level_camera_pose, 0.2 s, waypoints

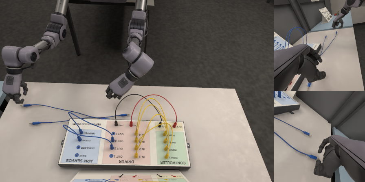R -536 790 543, -1 100 -1, -11 -1 -99, 12, tips 16 27 108, 22 64 109, 5 44 74, -11 40 66, -27 37 59. L -79 729 550, -21 96 20, 75 3 67, 31, tips 15 -24 125, 23 -70 125, 5 -70 125, -11 -40 66, -27 -38 59. Base. Camera 839, 3 79 61, 100 -4 0
R366697386499600499489499401012t500500500i500500500m500500500r500500500l500500500 L480682388479596520575503567031t500500500i500500500m500500500r500500500l500500500 B500500500

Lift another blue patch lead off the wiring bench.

R366699386499600499489499401012l500500501 L480683387479596520575503567032t500501499
